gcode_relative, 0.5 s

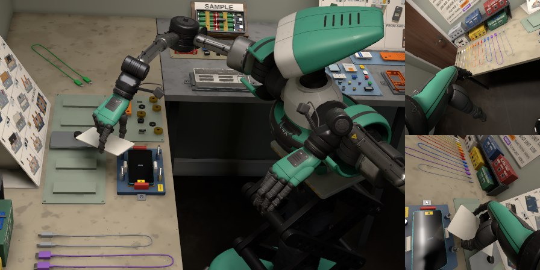R 595 -195 102, 1 -3 -100, 89 45 0, 48, tips 15 3 125, 15 89 126, 6 45 63, -10 42 56, -22 42 51. L 399 327 257, 0 -1 -100, -100 1 0, 96, tips 15 12 123, 21 -106 124, 4 -106 125, -13 -107 122, -28 -104 102. Base. Camera 1198 1230 1247, -44 -69 -58, -88 47 10

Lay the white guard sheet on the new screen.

T1 G91 G1 X-25.7 Y21.8 Z-0.8 A-0.6 B-0.4 C-19.7 S33.2
